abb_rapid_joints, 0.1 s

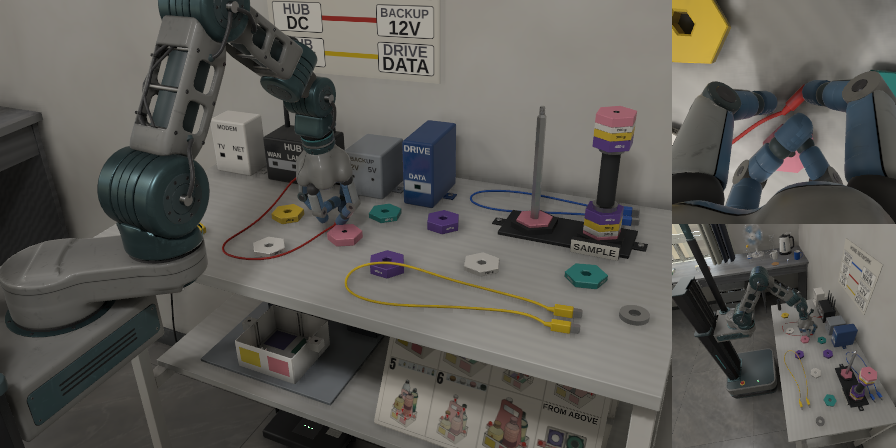R joints 54 -50 26 113 -1 32 86, 563 -161 825, 16 0 -99, 0 -100 0, 18, tips 0 -22 157, 37 0 157, 0 15 157, 18 0 124. Torso joints 545. Base. Camera -444 -808 1442, 75 48 -47, 50 -86 -7
MoveAbsJ [54.0,-49.8,26.3,112.7,-0.6,31.5,86.0], vmax, fine, tool0;
g_MoveTo 18.1;
Set_thumb [0.0,-22.5,157.3];
Set_index [37.3,0.0,157.4];
Set_middle [0.0,14.6,156.9];
Set_ring [18.2,0.0,124.5];
Set_torso [544.7];
Set_base [0.0,0.0,0.0];

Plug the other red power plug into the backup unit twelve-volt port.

MoveAbsJ [53.8,-49.5,27.2,112.4,-0.6,31.0,85.9], vmax, fine, tool0;
g_MoveTo 19.2;
Set_thumb [0.0,-22.5,158.1];
Set_index [36.9,0.0,157.1];
Set_middle [0.0,16.2,157.3];
Set_ring [18.1,0.0,124.5];
Set_base [0.2,0.0,0.0];
